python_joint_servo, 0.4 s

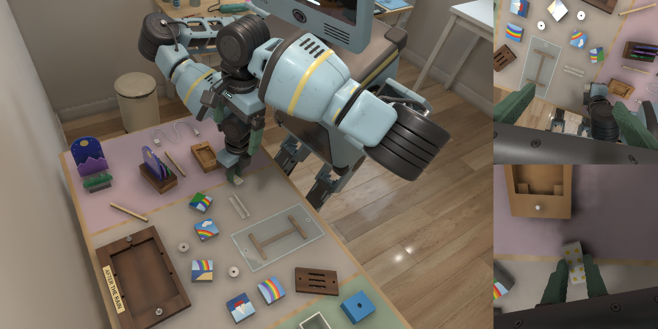R joints 130 10 -112 121 -89 67 12, 332 -2 20, 0 1 -100, -99 -12 -1, 23. L joints 152 27 -91 99 -57 99 -105, 423 90 318, 0 0 -100, 0 -100 0, 110. Torso joints 403. Base. Camera 779 495 813, -47 -48 -74, -77 63 9
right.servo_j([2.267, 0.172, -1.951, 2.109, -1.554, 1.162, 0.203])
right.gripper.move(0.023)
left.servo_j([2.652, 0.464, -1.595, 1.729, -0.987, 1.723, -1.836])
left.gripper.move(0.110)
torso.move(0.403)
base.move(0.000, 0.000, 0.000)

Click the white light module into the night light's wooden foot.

right.servo_j([2.362, 0.239, -1.882, 2.153, -1.435, 1.207, 0.222])
right.gripper.move(0.000)
left.servo_j([2.655, 0.462, -1.596, 1.727, -0.986, 1.724, -1.837])
